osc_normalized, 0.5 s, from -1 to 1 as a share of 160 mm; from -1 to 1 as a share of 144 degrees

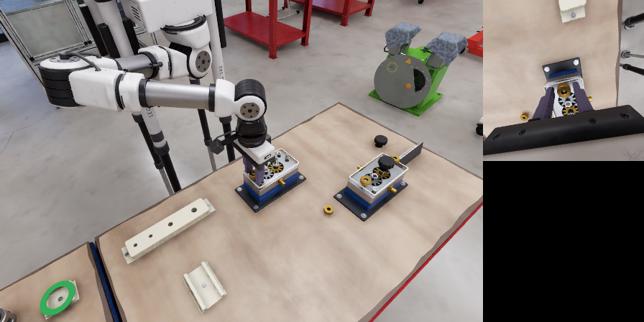R 608 -41 94, -1 1 -100, -100 -1 1, 36. Base. Camera 988 -297 615, -60 35 -72, 57 82 -7

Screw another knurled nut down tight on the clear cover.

[0.058, 0.042, 0.168, 0.000, 0.000, 0.040, 0.35, 0.000, 0.000, 0.000]
